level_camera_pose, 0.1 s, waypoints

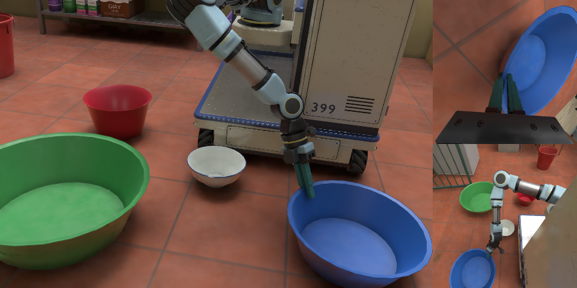R 284 631 874, 32 89 -34, 61 -46 -64, 8. Camera 724, 3 49 87, 100 -6 0
R571658468532589466561454436008

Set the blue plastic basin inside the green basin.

R561645469528589463555454430000
